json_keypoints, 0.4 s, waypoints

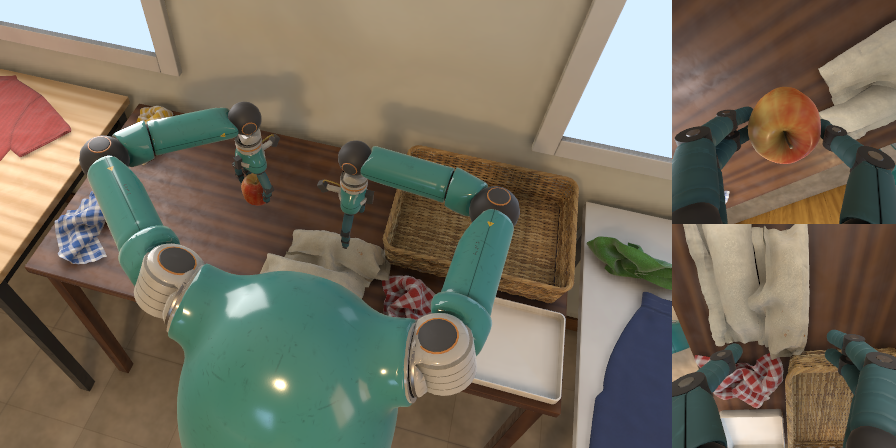R 428 9 922, 0 0 -100, 100 2 0, 94, tips 0 -56 145, 12 55 147, -12 55 147. L 464 267 926, 0 0 -100, -54 -84 0, 66, tips 0 43 145, 12 -40 147, -12 -39 146. Base. Camera -362 -167 2050, 56 15 -81, 28 -96 2
{"right": {"points": [428.0, 9.5, 1041.6, 370.9, 7.9, 921.8, 484.5, 10.4, 921.5], "thumb": [0.0, -55.9, 145.3], "index": [11.5, 54.8, 146.5], "middle": [-11.5, 54.8, 146.9]}, "left": {"points": [464.4, 267.8, 1045.8, 441.1, 231.2, 925.9, 487.6, 303.3, 925.6], "thumb": [0.0, 43.3, 145.1], "index": [11.5, -40.2, 146.5], "middle": [-11.5, -38.9, 146.5]}, "base": [0.0, 0.0, 0.000]}

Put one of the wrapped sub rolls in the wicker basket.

{"right": {"points": [432.2, 18.1, 1033.9, 374.8, 16.1, 914.0, 489.0, 19.3, 913.7], "thumb": [0.0, -56.5, 145.9], "index": [11.5, 54.6, 147.0], "middle": [-11.5, 55.2, 146.9]}, "left": {"points": [464.1, 274.6, 1046.3, 445.1, 245.1, 926.2, 483.0, 305.0, 926.4], "thumb": [0.0, 33.5, 144.2], "index": [11.5, -33.9, 146.1], "middle": [-11.5, -29.6, 145.4]}, "base": [0.0, -0.1, 0.000]}
